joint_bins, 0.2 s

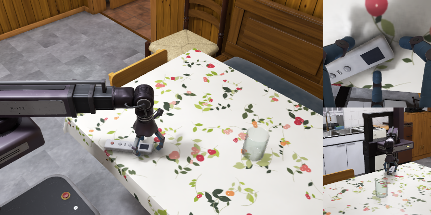R joints 42 44 44 0 -90 69, 443 -353 804, 0 0 -100, -36 -93 0, 78, tips 0 -47 147, 41 23 147, -40 23 147. Torso joints 570. Camera -97 -1016 1773, 51 54 -67, 73 -68 0

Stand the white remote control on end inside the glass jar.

128 128 128 128 128 128 140 128 128 128 128 128 128 128 128 128 123
